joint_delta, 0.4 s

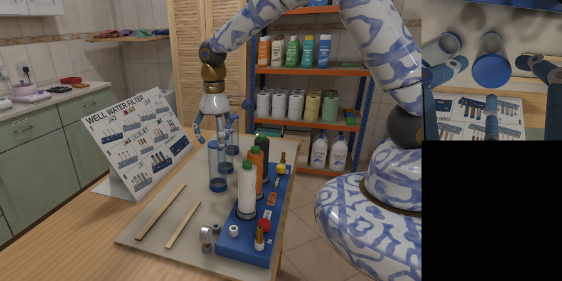R joints -6 27 -17 98 9 56 -80, 524 -58 981, 0 0 -100, 41 91 0, 69, tips 0 -42 147, 37 21 147, -37 21 147. Torso joints 541. Base. Camera 259 619 1308, 35 -84 -41, -93 -37 -4

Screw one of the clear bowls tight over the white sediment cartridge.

R503509504512503478498499t500501500i499499500m501499500 B500500500
